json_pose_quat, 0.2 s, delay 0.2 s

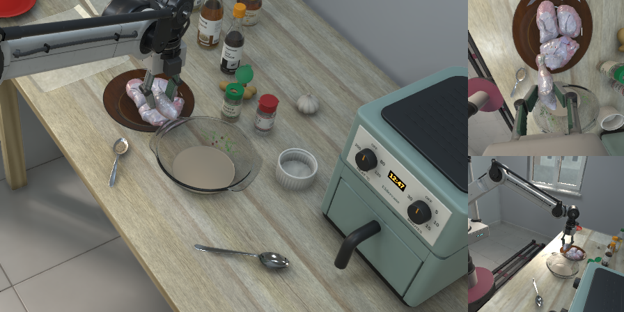R 823 291 126, 0 0 -100, 100 -6 0, 32. Camera 171 -642 1205, 47 49 -73, 81 -58 14
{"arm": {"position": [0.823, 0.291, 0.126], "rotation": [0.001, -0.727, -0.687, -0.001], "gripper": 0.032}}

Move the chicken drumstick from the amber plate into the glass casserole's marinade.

{"arm": {"position": [0.851, 0.180, 0.121], "rotation": [0.000, -0.727, -0.687, 0.000], "gripper": 0.030}}
